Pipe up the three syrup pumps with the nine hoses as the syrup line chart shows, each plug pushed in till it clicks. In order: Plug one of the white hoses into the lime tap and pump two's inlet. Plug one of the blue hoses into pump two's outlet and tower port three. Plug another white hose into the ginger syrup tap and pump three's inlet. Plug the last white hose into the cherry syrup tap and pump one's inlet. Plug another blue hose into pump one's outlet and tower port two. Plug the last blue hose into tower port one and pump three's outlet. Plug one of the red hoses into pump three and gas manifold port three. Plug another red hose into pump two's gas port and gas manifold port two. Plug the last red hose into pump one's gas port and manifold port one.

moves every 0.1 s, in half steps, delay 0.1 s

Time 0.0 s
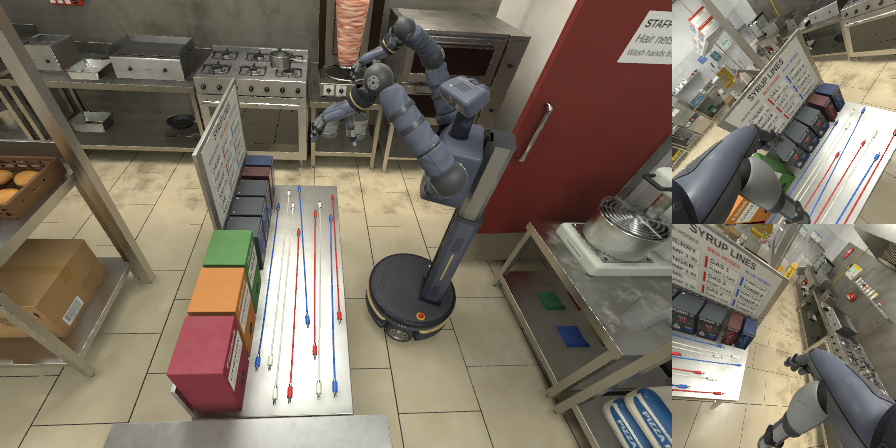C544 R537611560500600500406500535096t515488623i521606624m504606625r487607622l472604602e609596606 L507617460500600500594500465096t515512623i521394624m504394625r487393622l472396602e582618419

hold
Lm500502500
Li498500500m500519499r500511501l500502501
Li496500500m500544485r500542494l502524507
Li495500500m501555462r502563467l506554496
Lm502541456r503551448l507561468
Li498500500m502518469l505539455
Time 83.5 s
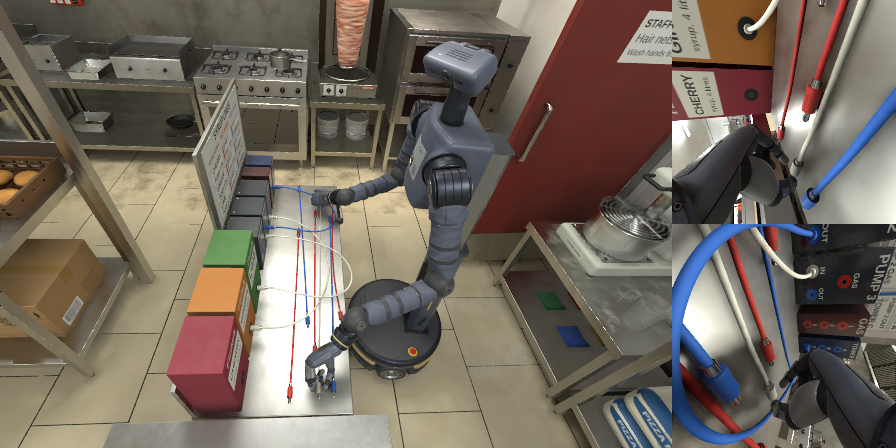C544 R496744537499568573400500498009t516530624i515564625m506544574r490540566l479539560e588708546 L501744331502568427600500503009t515470624i515436625m506457574r490460566l478461560e597706398

R500510494e492498507 L501510507e503498495
R500506500e495498507 L500504503
Re497498503
hold
Rt500499500
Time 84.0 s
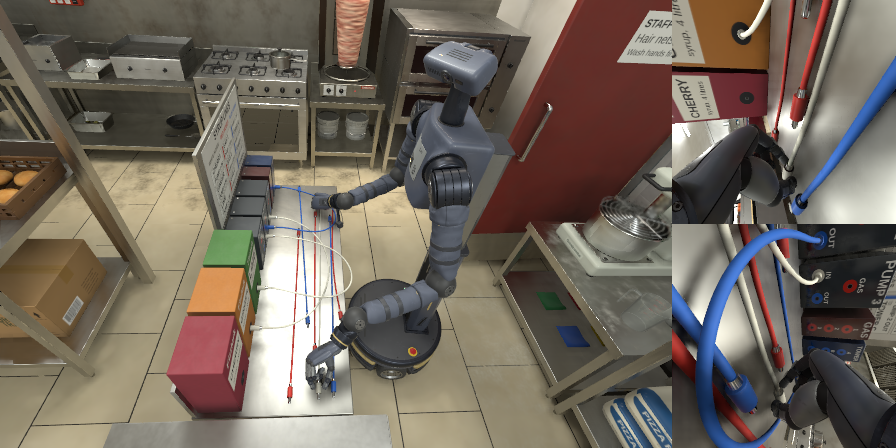C544 R496747535498568573400500498009t515530624i515564625m506544574r490540566l479539560e587707547 L502747333502568427600500503009t515470624i515436625m506457574r490460566l478461560e598705398

Rt500504500i500497500 Lt500497500i500503500
Rt500505500i500496500 Lt500496500i500504500
hold
Rt500505500i500496500 Lt500496500i500505500
Rt501505498i501495498 Lt500501500i500501500
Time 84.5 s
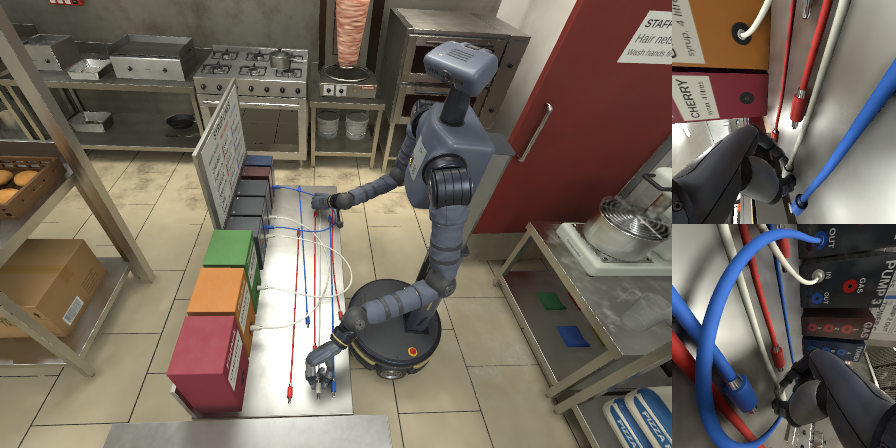C544 R496747535498568573400500498005t515533625i515562625m506544574r490540566l479539560e587707547 L501747333502568427600500503005t515468624i515438626m506457574r490460566l478461560e598705398

Rt502517494i503484494m500500498r500500497l500500498 Lt501489497i502512496m500500499r500500498l500500499
Rt503521491i504479491m500500497 Lt503479492i504521491m500500497r500500497l501500497
Rt501513496i502488496m500500497r500500497l501500497 Lt502482493i503517493
Rt501513495i502486495m500500497r500500497l501501497 Lt501488496i502512496m500500497r500500497l501499497
Rt502516494i502483494m500500497r500500497 Lt501485495i502515494m500500497r500500497l501499497
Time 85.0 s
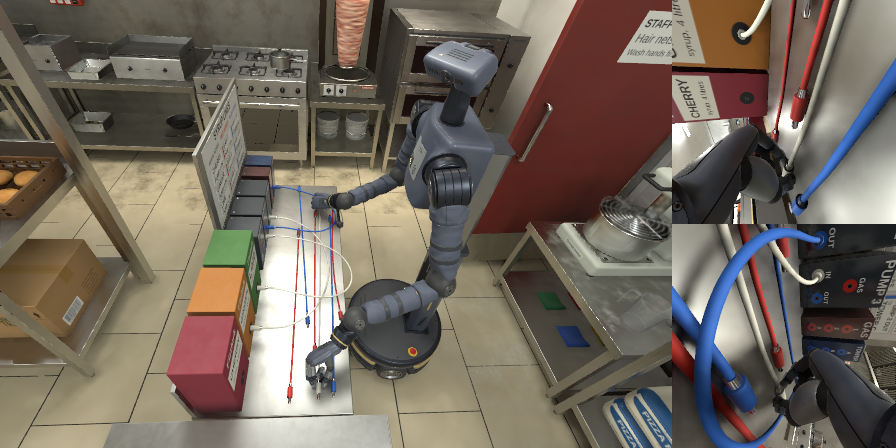C544 R496747535498568573400500498002t515535624i516561625m506544571r490540563l479539558e587707547 L501747333502568427600500503002t515466624i516441625m506457572r490460564l479461557e598705398

Rt501512496i501488496m500500497r500500497l500500498 Lt501488496i502512496m500500497r500500497
Rm500500497r500500497l500500498 Lm500500497r500500497l500500498
Ri502488496m500500497l500500498 Lm500500497r500500497l500500498
R502496499m500500497r500501497l500501498 L500496500m500500497l500500498
R502476499 L501478502
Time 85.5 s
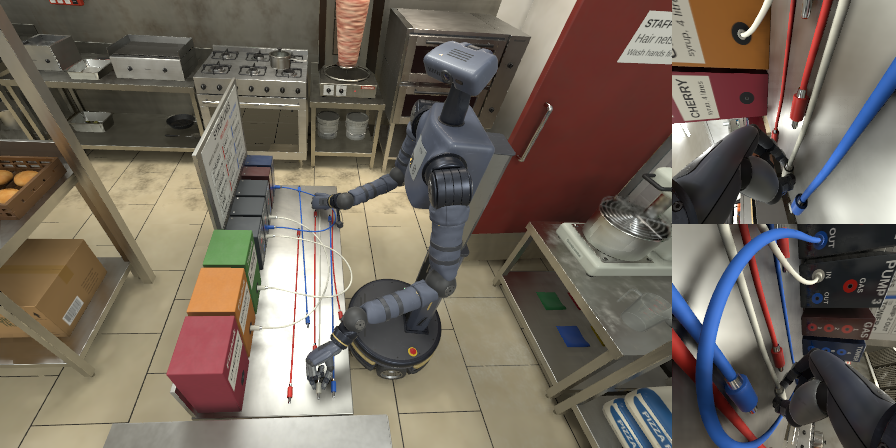C544 R496747535498568573400500498003t515535624i516561625m506544567r490540559l479540554e587707547 L502747333502568427600500503003t515466624i516441625m506456568r490460559l479460554e598705398

R503452500t502512496m500500497l500501498 L501454502t502488496m500500497r500499498l500499499
R503428500m500501498r499501499 L503426500
R507410502 L507408502
R512404508500498497500t501514495i502486495r499501499l500501499 L513402510499500496500t501486496i502513495m500499498r499499499l500499499
R523410520502498493500t501517494i503483494r500501499e493496519 L524410522499500490500t501483494i503516493
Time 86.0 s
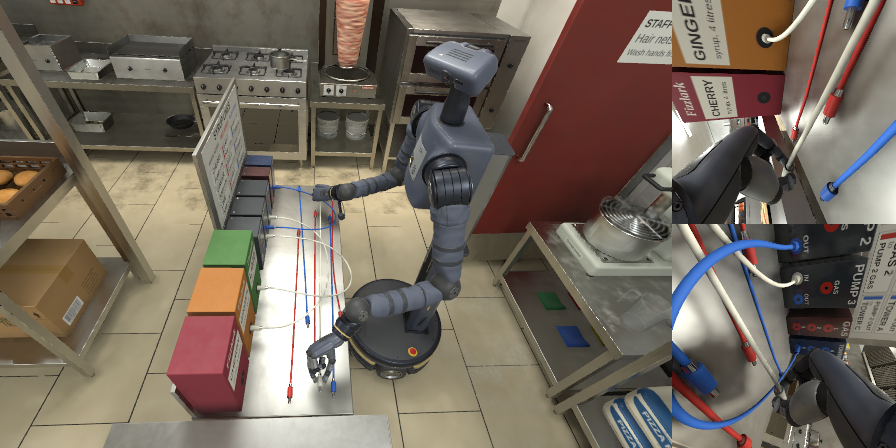C544 R497732534498568573400500497003t516535624i516560625m507545563r490542557l478541551e586707547 L502732334502568427600500503003t516466624i516441625m506456564r491459557l479459552e600704394

R540438540504498489500t501520492i504480492e507494536 L542436543500502484500t501480493i503519492r499498499
R554468556503496485500t501523491i504478491 L557466567500504479500t502477491i504522491
R563488564501496480500t502525489i504475488r500501500 L567486577499504474500t502474489i504524489
R565496566501496480500t502527488i504472487 L568494579498502473500t502472487i505527487
R563500564501496480500 L568500579499502472500
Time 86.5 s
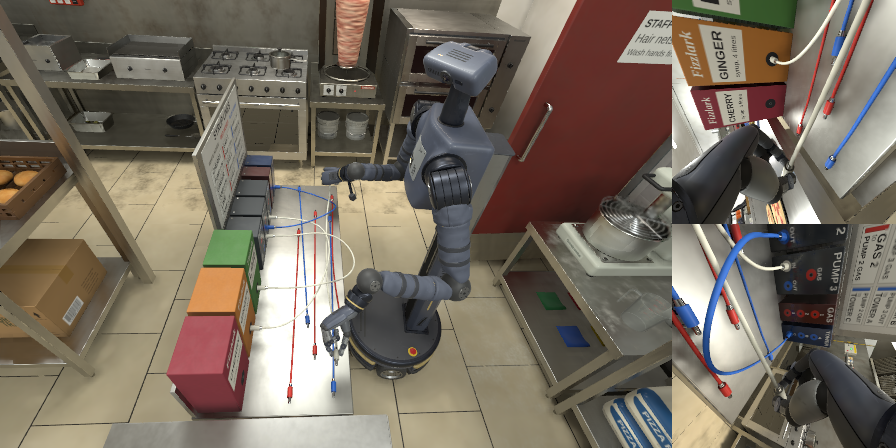C544 R509717545503568574401512493002t516536624i516560625m507545563r490543556l478542551e591705557 L515718348510567427599485500002t516465624i516441625m506455562r490457556l478458551e608702394

R563502561501496480500 L566502580501504473500t502473488e538488510
R562500560503496482500t501520492i504479491m500500499 L566502580501504473500e537484494
R558498555503494482500t499512496i502487495r500500499 L564500574499504472500e525488502
R540494529503488482500t499511497i502487496 L544496557498510473500e507496502
R519490494503480485500 L519490534498518473500e490506501
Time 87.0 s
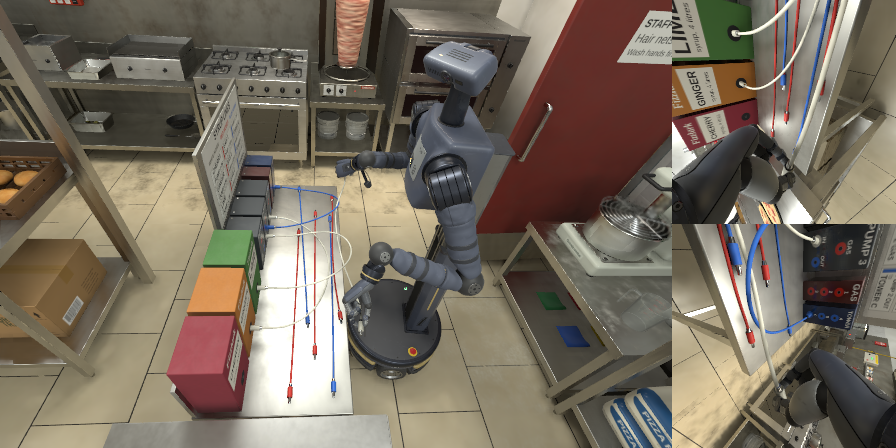C544 R526717562511565575405529489002t516536624i516561625m507545562r490543556l478542551e606697572 L533717369523562425592461496002t515465623i517441625m506455562r490457556l478458551e618699397

R492486460502474490500 L491488505496526474500e470508484
R474482436502470493500 L471484485496530477500
R467480422502468496500t500513495i503485494 L463482476496530480500t503477490i503525488
R468480420502468496500t500516494i503482493 L464482473496532483500t502485494i502517493
R469482415500468497500t500514495i503484494 L465482472497534487500t502488496i501514495
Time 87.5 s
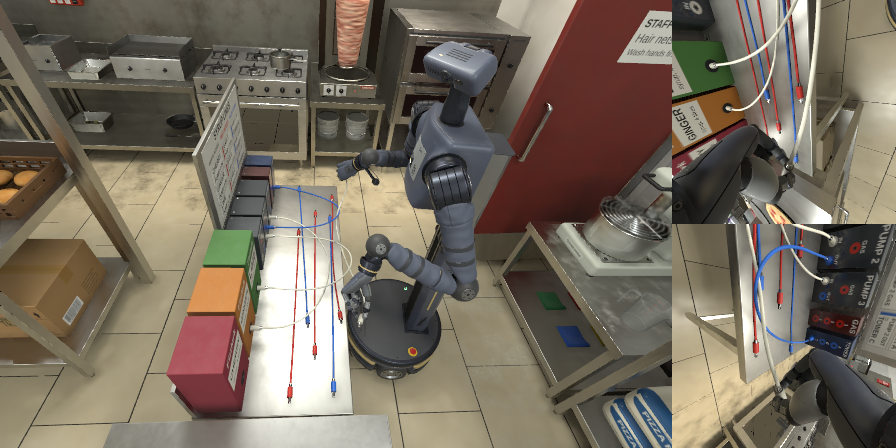C544 R524713550497563578414538467003t516536624i516561625m507545562r490543555l478542550e600698572 L531713371517554418578441478002t515465623i517441625m506455562r490457556l478458551e611700390

R470482410499466498500t499511496i502487495 L467482471498534491500t502485495i500517494
R470484404497466500500 L468484466500534494500t502486496i501515495
R472488403496466501500t500515495i503484494 L470488465502532496500t501489497i501512496
R473490402496468501500t500513495i502486495 L473490465503532500500i502513495
R475490403497468503500t501515495i503485495 L474490467503532503500
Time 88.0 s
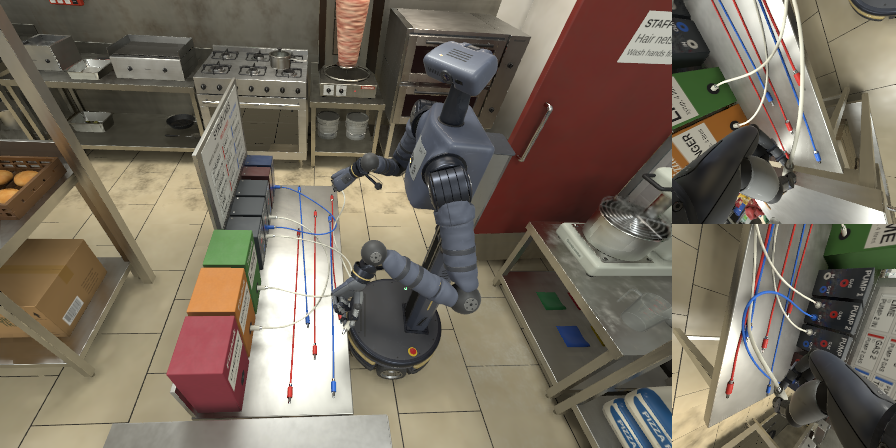C544 R515709525474563573429539441003t515535624i516560625m507545562r490543555l478542550e585704560 L520709362495552415561434456003t517465624i516440625m506455562r490457556l478458551e606694376

R475490403497468503500t501512496i502488496 L473490465503532503500
R475490403494468502500t502515495i503485495 L473490465503532503500t499489496
R475490403494468502500t502518493i502482493 L474490464503532503500
R473492404497468503500t503521492i502479491 L471490464503532503500
R469498405494470502500t504524490i503476489 L466496466503530503500
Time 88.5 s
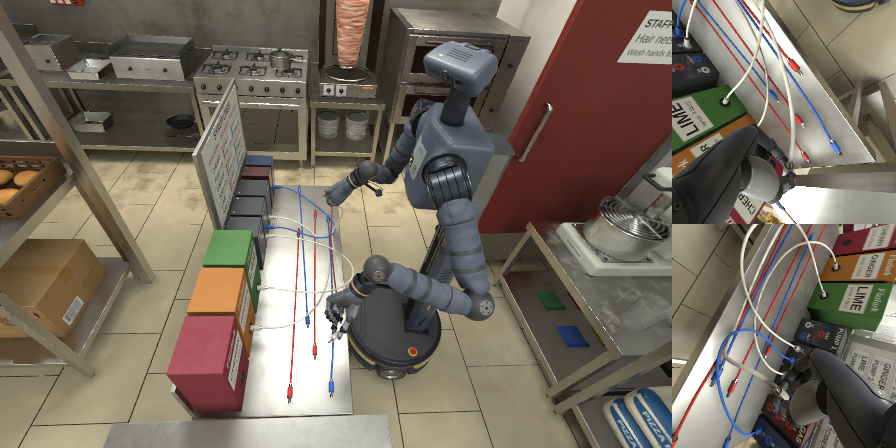C544 R506706497452564560449535421003t514535624i517560625m507545562r490543555l478542550e573705546 L512706353468554422547437438003t517466624i516440625m506455562r490457556l478458551e610686367

R460506411491470502500t505527489i505474488 L460504466504530502500t498489497
R449518420489472502500t506528488i505473487 L451512468504528502500
R440530427487474500500 L443520470506524500500t498486495i503516494e462490477
R434542438484478500500 L438530474506520500500t498487496i503514495e450494479
R430550447482482500500 L434536478506518500500t498484494i503517493e445492479
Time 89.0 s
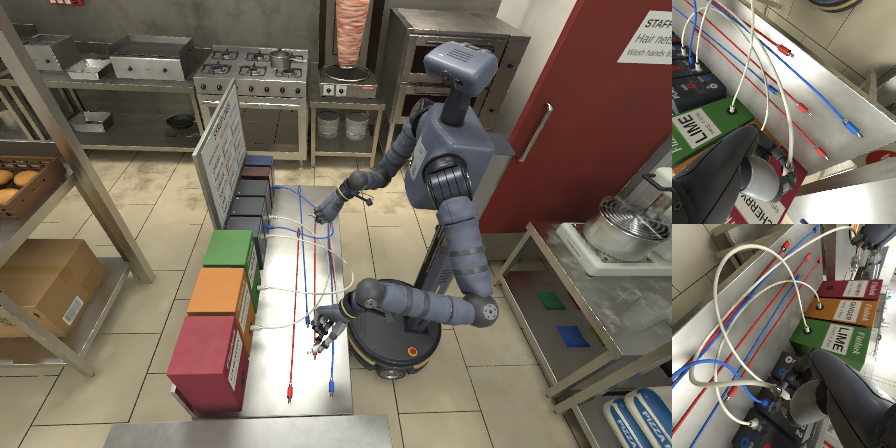C544 R494709473437567540472529408002t512536624i517560625m507545562r490543555l478542550e563703537 L499708344448556435529440425003t517466624i516440625m506455562r490457556l478458551e605680359

R428554454483482499500 L432538479507516499500t498482493i503521492
R427554455483482499500t509528487 L432538479507516499500t500479492i504523490
R424554455482484500500 L432540479507516499500t500476490i505526488
R425554456482484500500 L432542479507516499500t501474488i506529486
R427554455482482500500 L433540481507516499500
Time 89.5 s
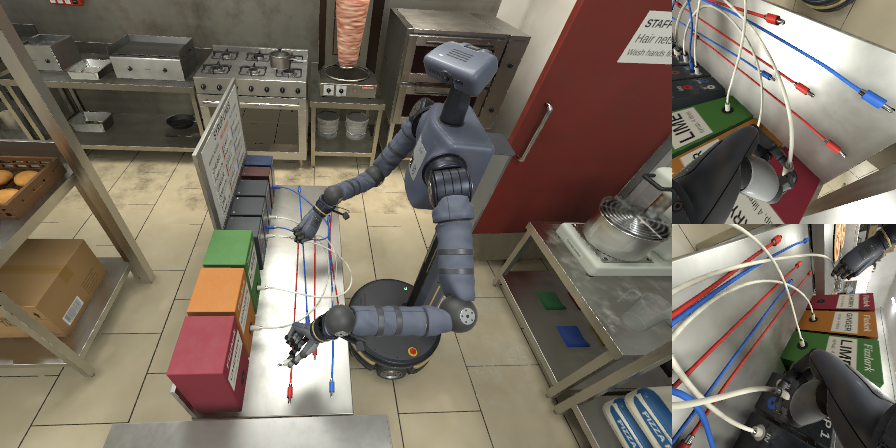C544 R474724458433572519488515402002t512536623i517559625m507545562r490543555l478542550e554699533 L480719338439560447517445418002t516465623i516440625m506455562r490457556l478458551e587677354

R431552457482484500500 L436538481506516500500
R440544464484486500500t510528487e443458483 L446532483506514500500
R454534474489490499500e442454494 L460526490506510500500
R472516489e463470497 L479514497503506500500
R492504499 L494502500t500478491i505526488
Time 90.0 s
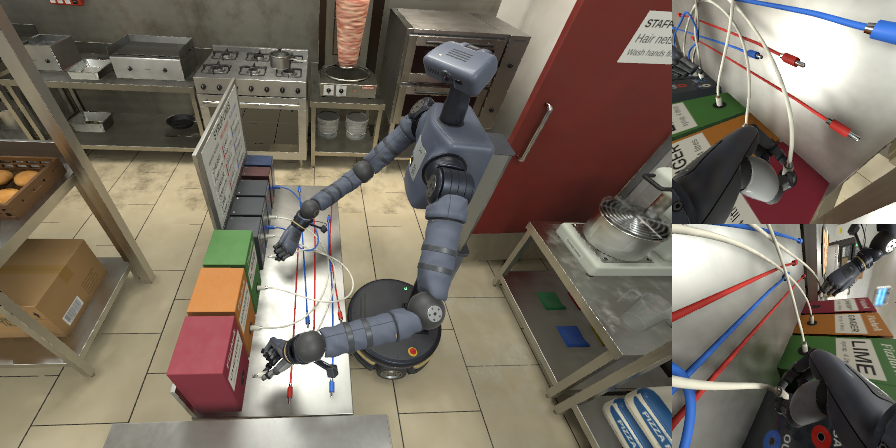C544 R456737446432573500501502400002t513536624i517559625m507545562r490543555l478542550e540689527 L463729334434563459506450414002t516464623i516440625m506455562r490457556l478458551e568678357

Rt509526489i503477490 Lt498486495i503519493
R503500503498500501500t508527488i503475489 L503498500t498491497i503514495
Rt508525489i504479491
Rt505528487i504476489
R499500498t504529486i503474487
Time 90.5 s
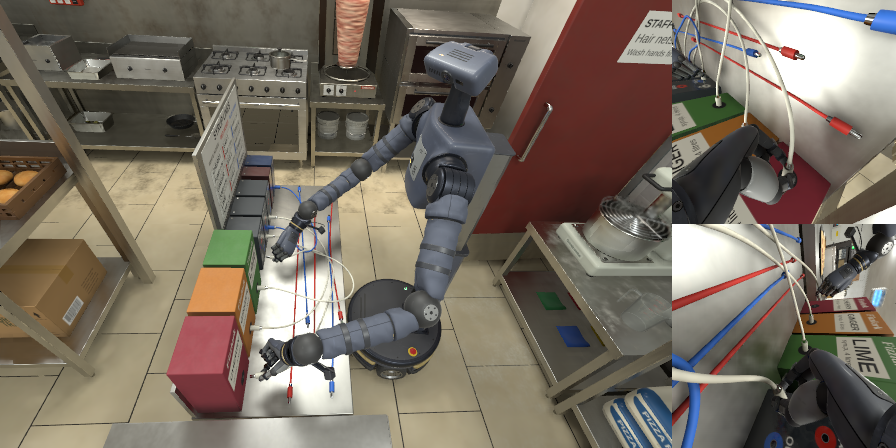C544 R456737446432573499502500400002t518535624i518559625m507545562r490543555l478542550e539688528 L463729334433563460505450413003t515466623i516440625m506455562r490457556l478458551e567678357

Rt504521491i497479490
Rt506513496i497487495
Rt506514495
Rt506513496i498489496
Rt505516494
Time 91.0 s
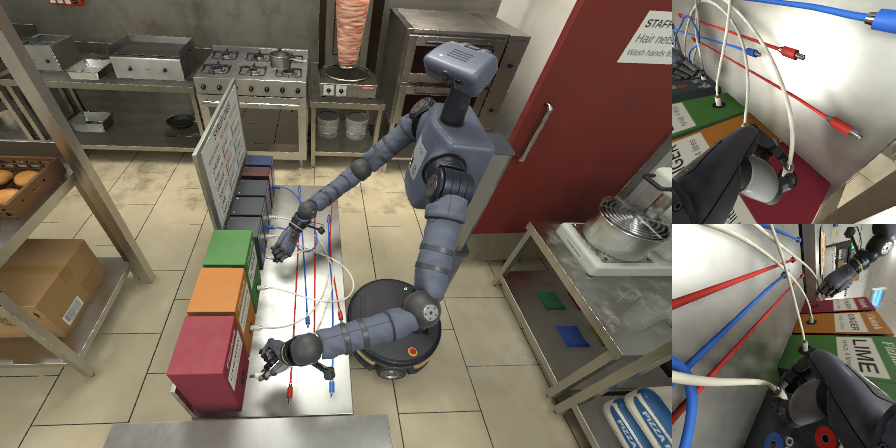C544 R455737446432573499502500400003t517534624i516559624m507545562r490543555l478542550e539688528 L463729334433563460505450413003t514466623i517440625m506455562r490457556l478458551e567678357

Rt503519493i502487495
Rt503522492i503484494 Lt501489497
Rt503524490i503481492
Rt503527489i504478491
Rt503530487i504475489
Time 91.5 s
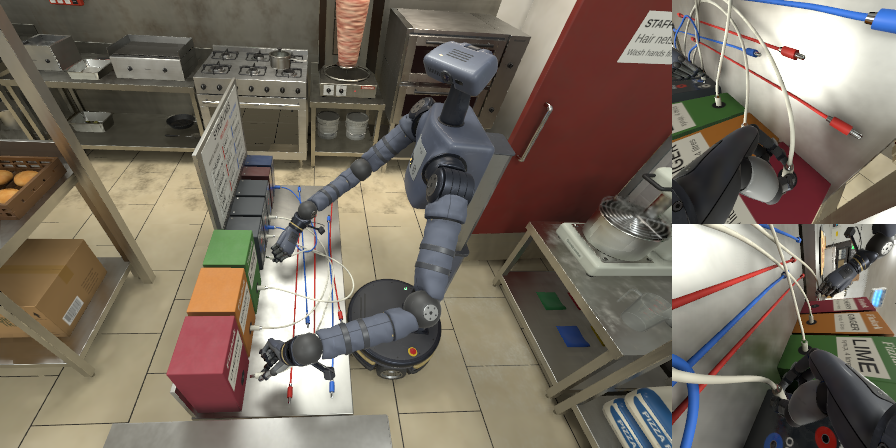C544 R455737446432573499502500400003t518534624i516559624m507545562r490543555l478542550e539688528 L463729334433563460505450413003t515466624i517440625m506455562r490457556l478458551e567678357

hold
Ri505475488 Lt501489496i501513495
hold
hold
hold
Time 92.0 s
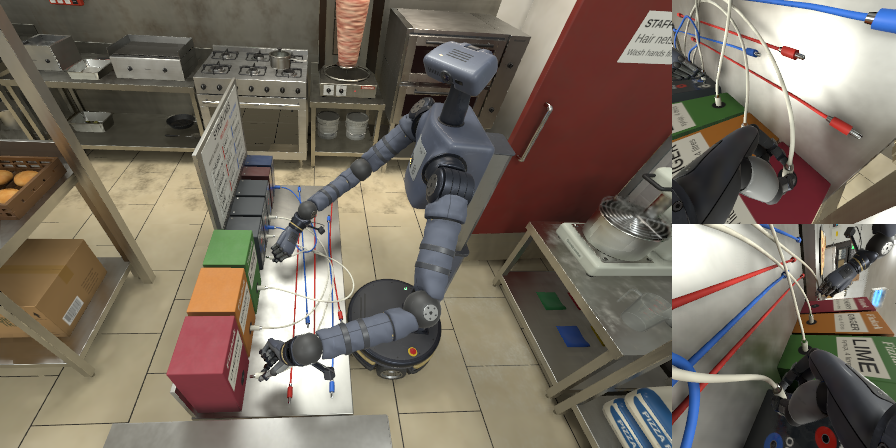C544 R455737446432573499502500400002t518535624i516559625m507545562r490543555l478542550e539688528 L463729334433563460505450413003t515466624i516441625m506455562r490457556l478458551e567678357

hold
hold
hold
Rt502529486
hold
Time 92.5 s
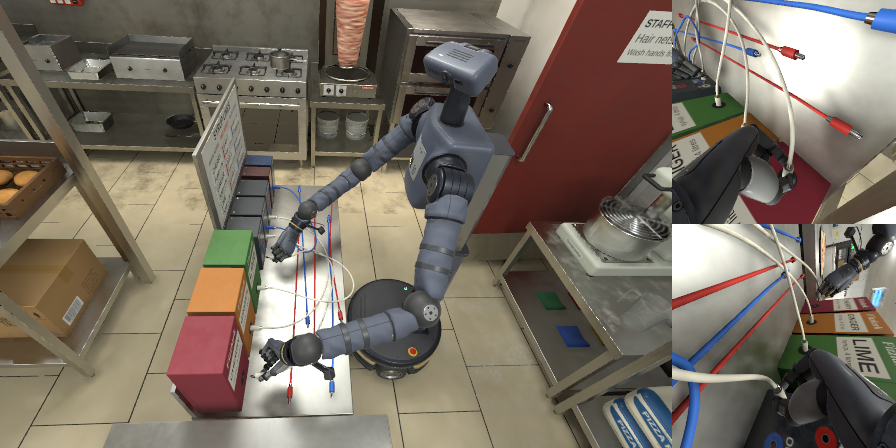C544 R455737446432573499502500400002t518535624i516559625m507545562r490543555l478542550e539688528 L463729334433563460505450413003t515466623i516441625m506455562r490457556l478458551e567678357

hold
hold
hold
hold
hold
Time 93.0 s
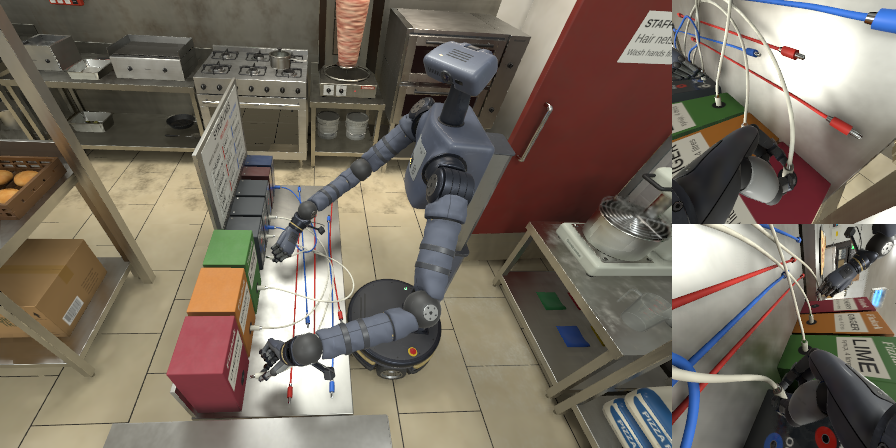C544 R455737446432573499502500400002t517535624i516559625m507545562r490543555l478542550e539688528 L463729334433563460505450413003t515466623i516441625m506455562r490457556l478458551e567678357

hold
Rt502528487i505474488
hold
hold
hold
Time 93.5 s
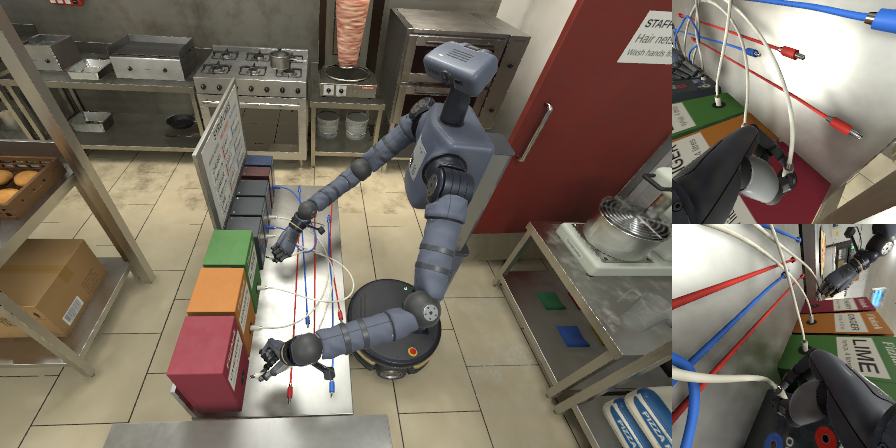C544 R455737446432573499502500400002t516535624i516559625m507545562r490543555l478542550e539688528 L463729334433563460505450413003t515466623i516441625m506455562r490457556l478458551e567678357

Lt501488496i501511496
hold
R500500500500500497500 L496508501
R498500501500500494500e487488503 L487522506500502500500
R496502501499500493500t503522492i503480492e481482503 L480524507
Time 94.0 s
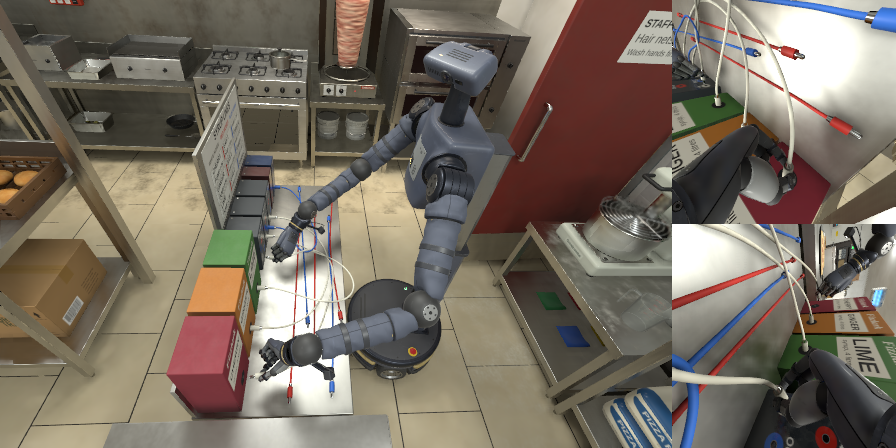C544 R455737446432574499502500400002t515535624i516559625m507545562r490543555l478542550e538688528 L462730334433563460505450413003t515466623i516440625m506455562r490457556l478458551e566678358

R491502502499500493500t502513496i501488496e481482503 L478516505
R493500501500500494500t502514495i502488496e483484502 L481506503
R493500501t503514495i502489496e484484500 L486500499
R492500499e487484498 L490498498
R489500499e487484498 L492500499
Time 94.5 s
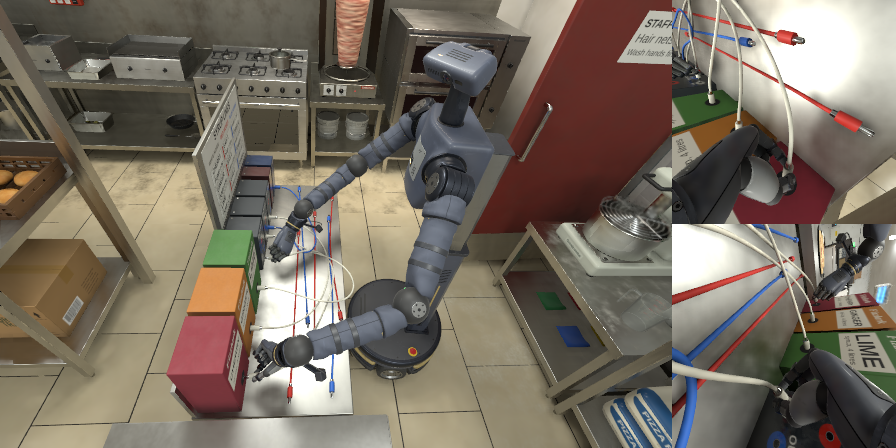C544 R454738446436577499502500400003t514534624i516560625m507545562r490543555l478542550e533683528 L457734335433563461504450413003t515466623i516440625m506455562r490457556l478458551e560679361

R489500499e487486498 L492500497
R487496500e487484498 L493498492
R487496500t502517494i502487495e490486498 Lt501486496i503516494
Rt501520493i502484494 Lt501483495i503519493
R492500499t500523491i503481492 Lt502481493i504522491
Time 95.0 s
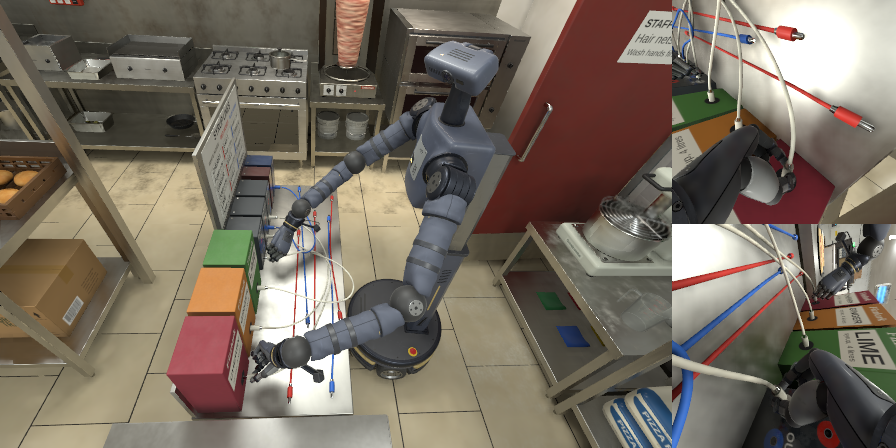C544 R452737446436577499502500400003t518534624i516559624m507545562r490543555l478542550e530679528 L456734334433563461504450413003t515465623i516440625m506455562r490457556l478458551e558678361

Rt500526489i504478491 Lt502478491i505525489
Rt501528487i505476489 Lt502475489i505527487
Rt501534483i506470485m500500501 L493498495t504469485i507533482
R487498503498500501500t502537480i507467481 L490498495t504466482i508536479
R481500503498498501500t502537480i507466481e486482499 L486498496499502498500t504465482i507538478
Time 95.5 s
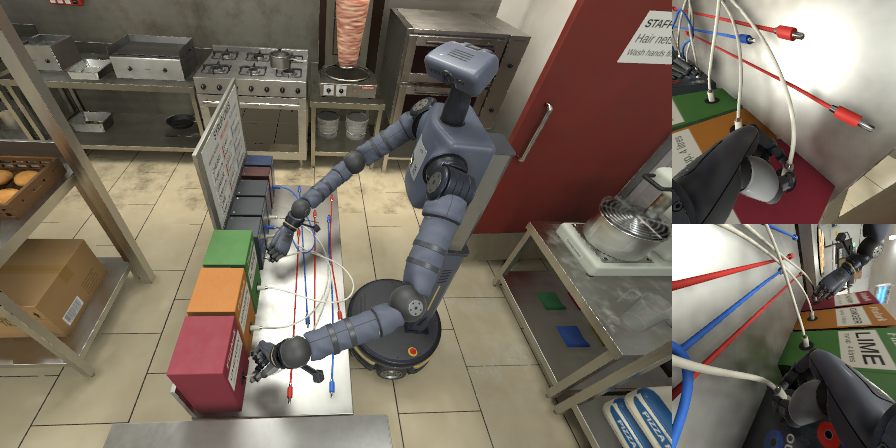C544 R452737446437577499502500400002t518535624i516559624m507545562r490543555l478542550e530679527 L456734334433563461504450413001t516464623i516440625m506455562r490457556l478458551e558678361

R477500504500496500500t502537480i507465480e479474497 L482498494499504498500i508538478
R471500506500494500500e482474494 L476498494499504498500
R467500507500494503500e483476493 L472500492500506497500
R467500507500496503500e485478489 L472498492500506497500
R471502506500496500500e490484488 L471496494500504500500
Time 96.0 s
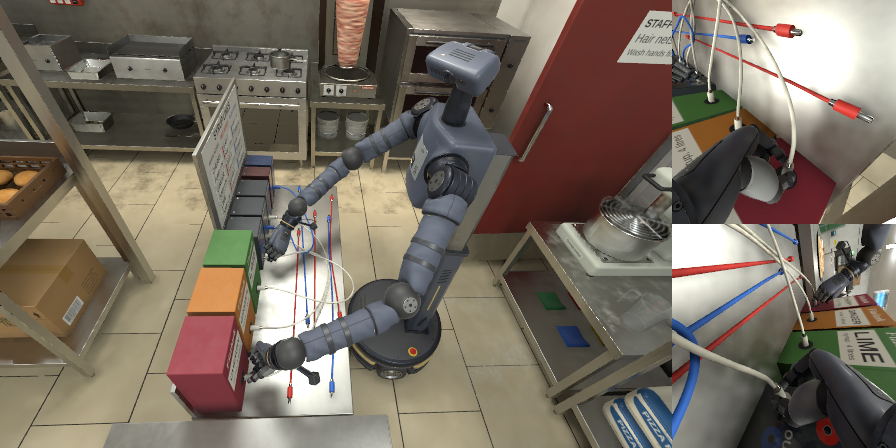C544 R449737446437577495507500400002t519536623i516559624m507545563r490543555l478542550e526674527 L454734333433565463499450413001t516463623i516440625m506455562r490457556l478458551e552676362

R467502510500496500500e491486487 L466496495500504500500t504465481
R465504512501496502500e494490490 L464496494500504500500
R464504513501496502500e497492490 L464496494500504500500
R466504513e498494489 L469498495
R472504514500500503500e499496493 L470498496497502503500
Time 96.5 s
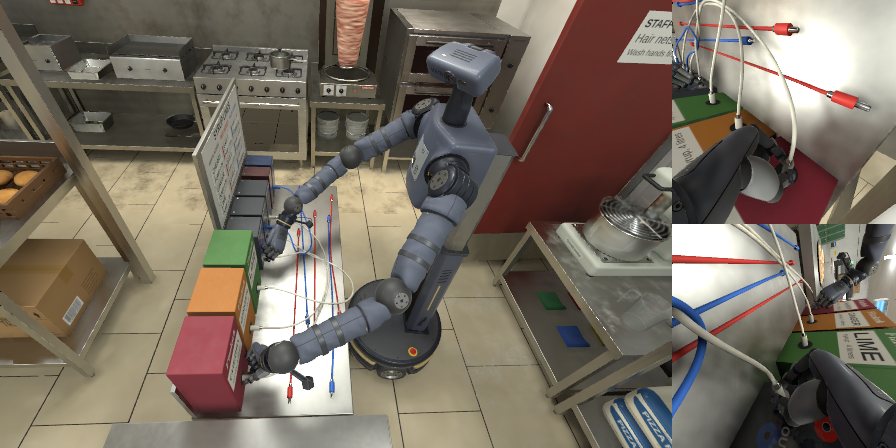C544 R447737446438578492513500401001t522537623i516560625m507545563r490543555l478542550e525672524 L452733333434567467493451413000t519461622i516438625m506455562r490457556l478458551e546673364

hold
R474506512501504502500 L475500498500498503500
R485504507501512502500 L486502502501490507500
R498504501501520502500e495498522 L498504507499484511500
R502504499501516502500 L501504507501486510500
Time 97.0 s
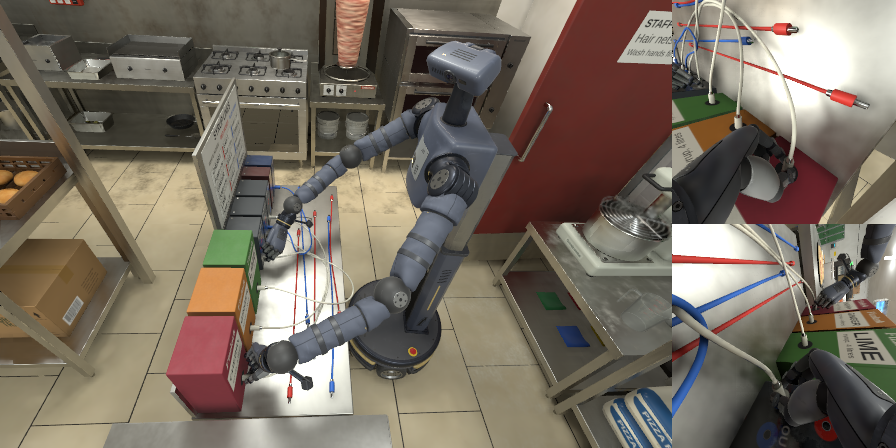C544 R447737446437578493511500401000t521538623i516561625m507545563r490543555l478542550e524671525 L452733333433566466495450413000t519460622i516437625m506455562r490457556l478458551e547674363

R500502500t501535481 L501502504
L498502504500498503500
Lt503467481i508540478
R497502503t502534482i507465481 L497500503t503468483i508538480
R498502501t501517493i503482493 L500500503t501484493i503520493
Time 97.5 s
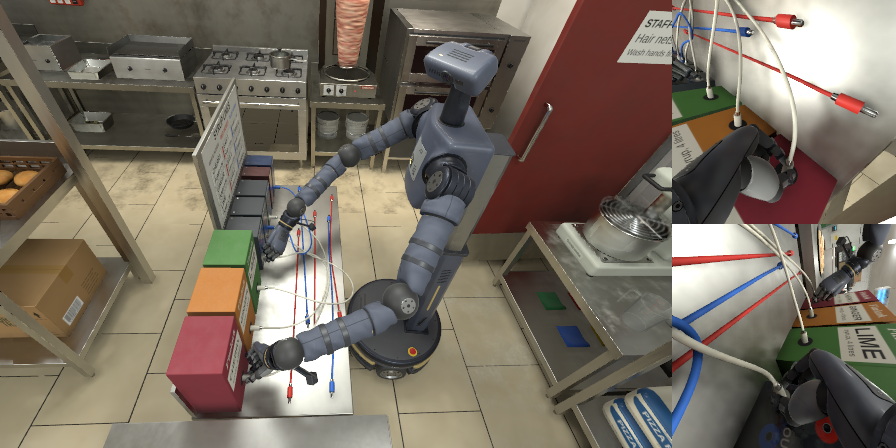C544 R448737446436577497504500400001t519537623i516561625m507545563r490543555l478542550e524671527 L452733333433563462502450414000t518461622i515438625m506455562r490457556l478458551e553677362

R501502502t500500499i500501500 L501500502t500501500i499500500
R504502502t500499500i500502500 L504500502t500501500i500498500
R507502502t500498500i500502500 L506500500t500502500i500497500
R507500502i500501500 L506500500
R506498500 L507500502
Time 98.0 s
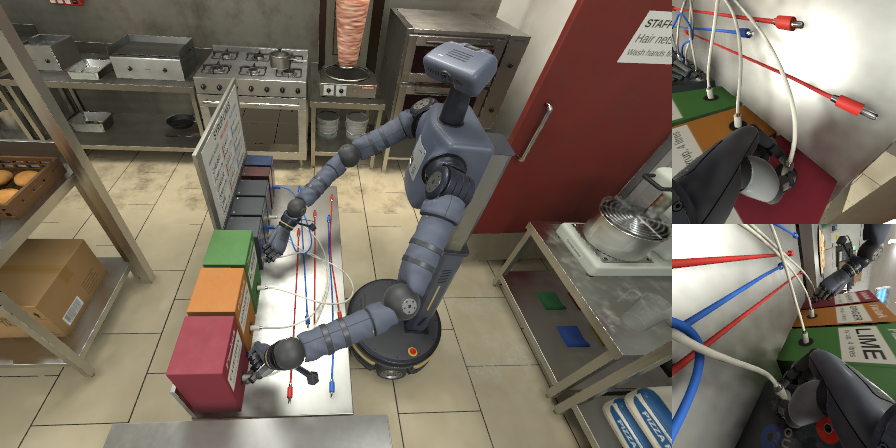C544 R448738446436577498504500400005t519535623i516564625m507545563r490543555l478542550e524672528 L453734333433563462502450414004t517465623i515435626m506455562r490457556l478458551e554677362

R516492500 L516492500i500501500
R531482502 L528480502i500502500
R548466506497504500500i500498500 L545464503501496502500t500501500m500500501
R559448513496510501500t499496500m500500502r500499502l500499501 L558448503503490503500
R552442521493518504500t498496501i500499500m500500504r500498506l501498505 L555446503504482505500t499504501m500500502r500501502l500501501
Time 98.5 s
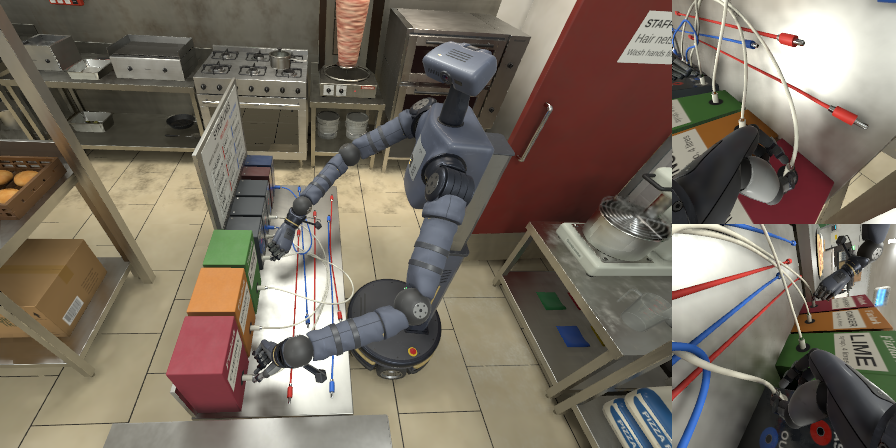C544 R455734447437577498503500400006t519534623i516564625m507545563r490543555l478542550e526675535 L459730333433563461504450413005t517465623i515435626m506455562r490457556l478458551e563677358

R538444528488526505500t497496501m500499505r500498505l500498504 L540452500507474508500m500501507r500502506l501502505
R526450533488532505500t497498501m500499508r500500505l501499506 L526458499506468510500t498504501m500501505r500501504l500502504e550506497
R520452536488534505500i499501500r500499504 L521460500506468510500m500502505r501503504
R523456536488534505500m500500505r500499505l501500504 L524466498509468511500m500501504r500502504l501501503
R528462539491534505500r500499503l500500502 L529470496509466511500l501501503
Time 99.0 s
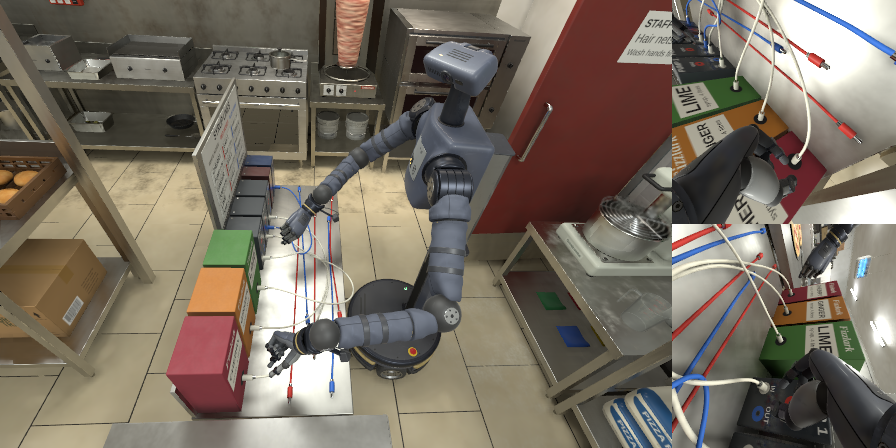C544 R465718455434575506479489403009t516530624i516564625m507544572r490541562l479539557e538686546 L470716333440561448529456415008t516470624i515436626m506457569r490459561l478461555e580677354

R532472544494534505500r500500502 L531480499506466510500r500500502
R535484549495534504500 L533492498506468510500m500500502r500499501l500500502
R537498552498536504500e552532505 L534502497506468510500m500499502r500499501
R540510555501536504500e554530504 L534510497506466510500r500499501
R543516556503536503500e555528503 L537514497506466510500m500499501
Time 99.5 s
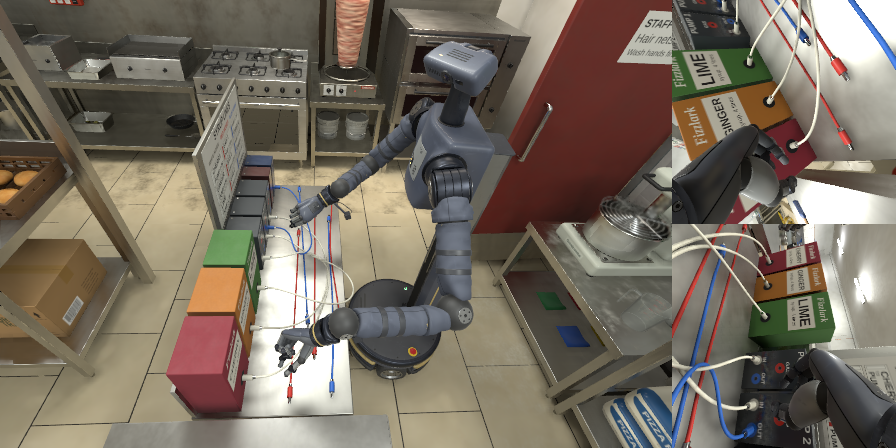C544 R474712468436573523449482416010t515529624i515565625m507544574r490540566l479539559e552696548 L479712332452560436558467426008t515470624i515436626m507458573r490460565l479461559e591683359

R542518558504536502500 L539514496506468510500m500499501r500500501
R542520558504536502500 L539514496506468510500
R542520558504536502500 L539514496508466509500
R542520558504534502500m499500501 L537514497508466509500
R542520558504534502500 L537514497506468510500e511538565
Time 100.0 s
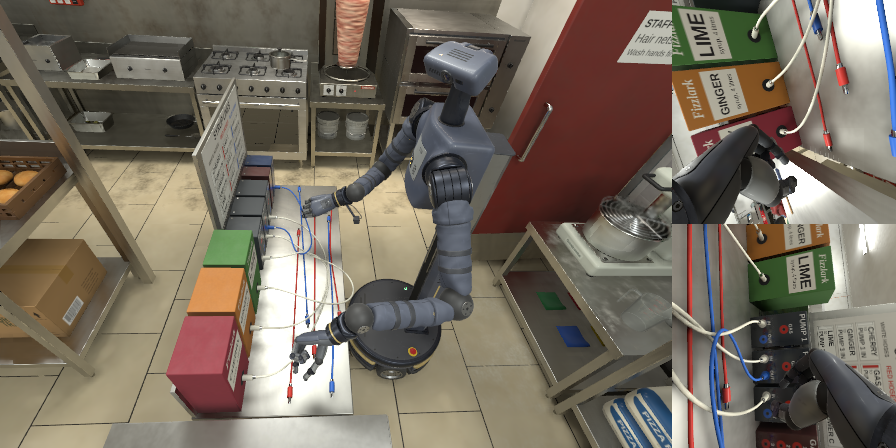C544 R486716486446571544424481438010t515529624i515565625m507544574r490540566l479539559e567703549 L491716330468561427581478446009t515470624i515436626m507456574r490460566l479461559e598693372

R541522560504536499500 L537514497506468510500
R540524558506536498500e533508498 L537516494506466510500
R538528557508534493500 L536522493506466510500
R537534555508532488500 L536528496508468509500
R536538554508532485500 L537534497507468508500e503520558
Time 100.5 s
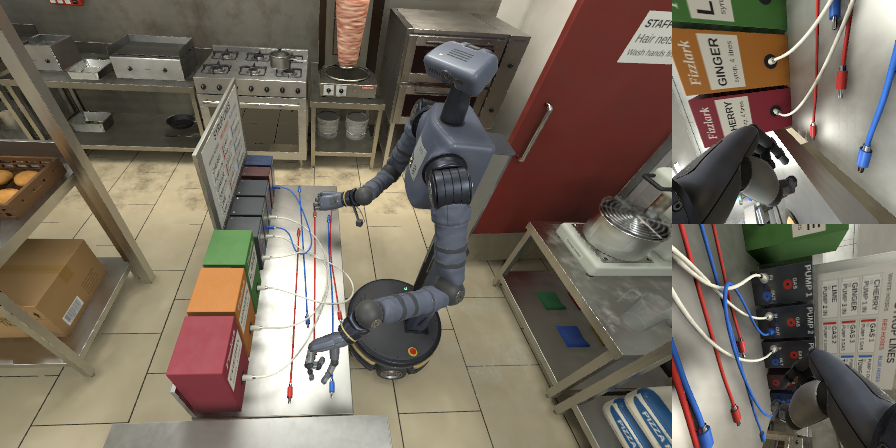C544 R498721503464570562408483465010t515529624i515565625m506544574r490540566l479539559e578705550 L502721328485564424596490473009t515470624i515436626m507456574r490460566l479461559e600702390

R533538551507530483500 L537540494505468509500e511512543
R527534543507526483500 L533540495505470509500e515504529
R523530536505522485500 L526534496505476506500e511502519
R514520522504514489500 L519522497504484505500e508502512
L507510499
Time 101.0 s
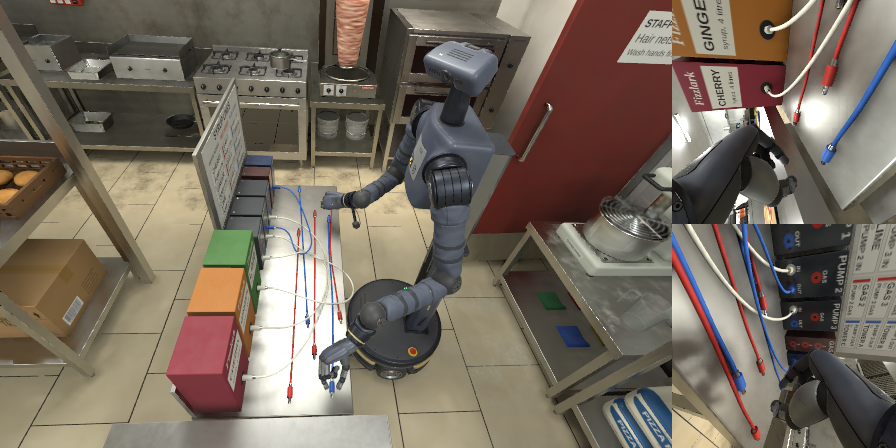C544 R507731517492569572400498490010t515529624i515565625m506544574r490540566l479539559e583707548 L512731327501568427600499501009t515470624i515436626m507456574r490460566l479461559e603705401

hold
R500500500
hold
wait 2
R489522509500506500500t500498500i500501500 L500504500e506496495
R477544520500512500500 L500510503500502500500e509494489
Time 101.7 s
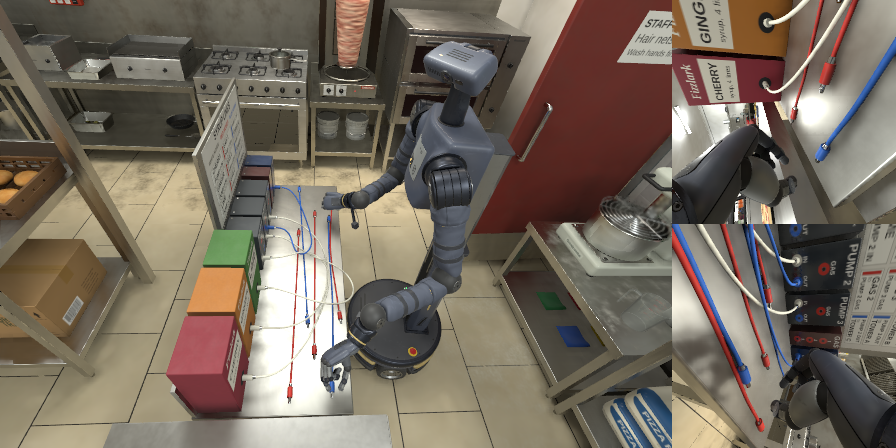C544 R508732518495568573400500493010t515529624i515565625m506544574r490540566l479539559e583707548 L513732327503568427600500504009t515470624i515436626m507456574r490460566l479461559e603705402

R473552523500514500500 L498512504e511496491
R474550522500514500500 L497512505e509496489
R485540513 L498512504e509494489
R498528501 L500512506500502500500e509494489
R513514491 L500512506e509496489
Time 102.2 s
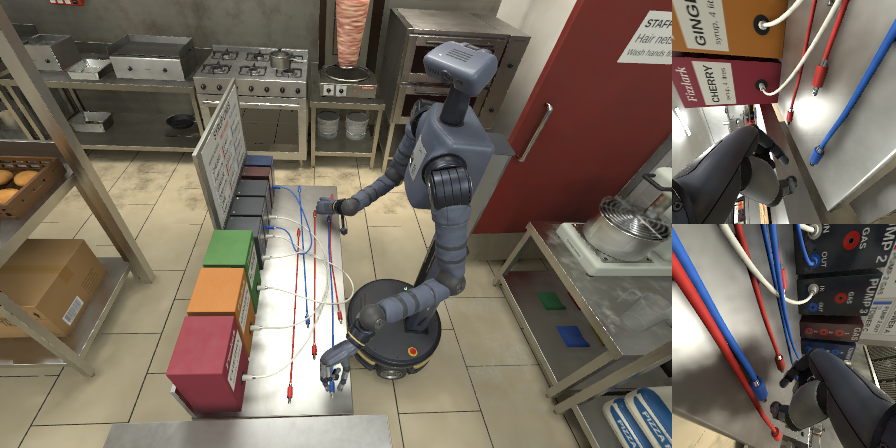C544 R503744523503568573400501504012t515528624i515565625m506544574r490540566l479539559e581707545 L512735328502568427600500503009t515470624i515436626m507456574r490460566l479461559e606704399

R524504485 L500516506500502500500e508496491
R522500476 L498530510500504500500e506496495
R514500467 L495544515500504500500e509494492
R507500459 L496540520e509496495
R500500457 L500526518500502500500e507500502
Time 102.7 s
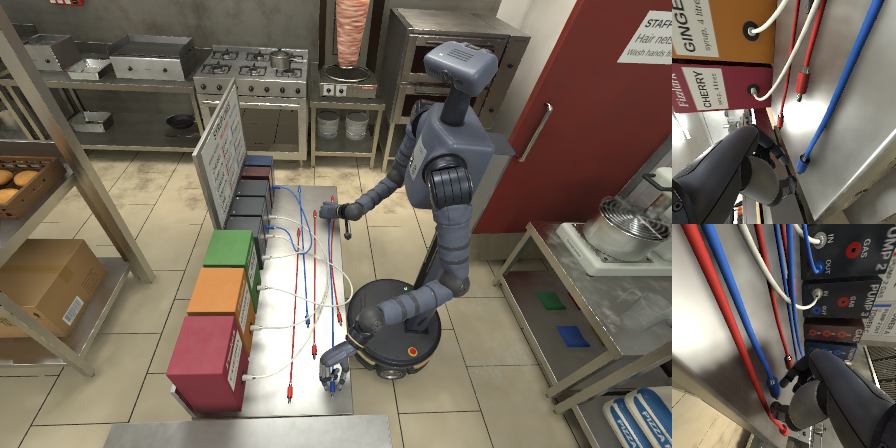C544 R507746518503568573400501503012t515528624i515565625m506544574r490540566l479539559e583708542 L511742331500568427600500500009t515470624i515436626m507456574r490460566l479461559e608703397

R499502469 L500516513e506500500
R500504484 L501510507e505498496
Le502498496
R499502498
hold
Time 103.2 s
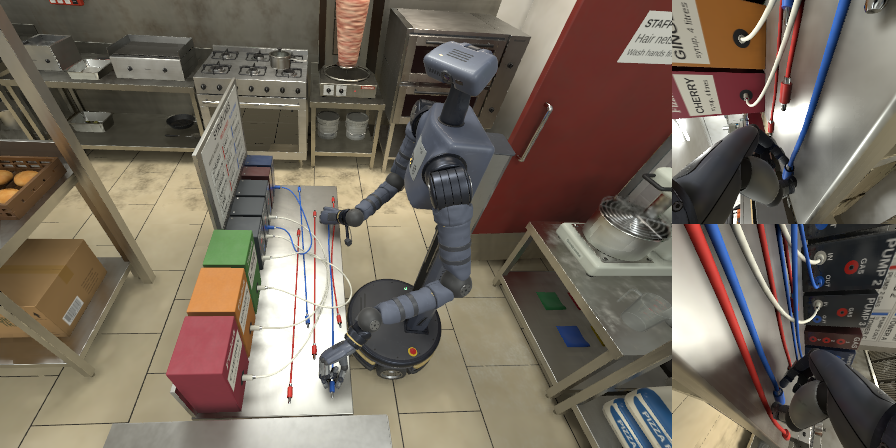C544 R507747511503568573400501503012t514528624i515565625m506544574r490540566l479539559e581708537 L511747334499568427600500499009t515470624i515436626m507456574r490460566l479461559e609702396

hold
Rt501505500i500497500 Lt500497500i500505500
Rt501506500i500496500 Lt500496500
Ri500496500 Li501506500
Rt500505500i500495500 Lt500499501i501507500
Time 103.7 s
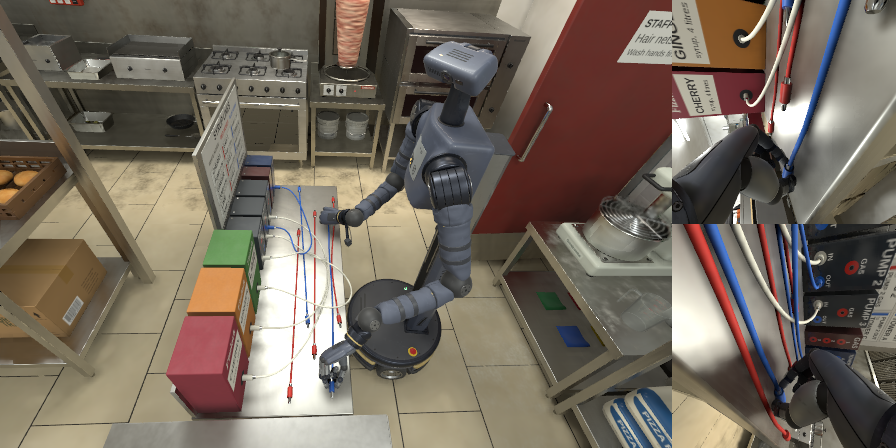C544 R507747511503568573400501503007t515532624i515563625m506544574r490540566l479539559e581708536 L511747334499568427600500499005t515468624i515439626m507456574r490460566l479461559e609702396

Rt500504500i500495500 Lt501491497i502512496m500500499r500500499
Rt500501500i500498500 L500502500t502479492i504522490m500500497r500500497l501499498
Rt501511496i502488496m500500498r500500499l500500499 Lt503473488i505525487
Rt503522491i504478490m500500497r500500497l500500497 Lt502482494i503517493m500500497r500500497l501499497
Rt502518493i503482493l501500497 Lt502481493i504518492m500500497r500500497
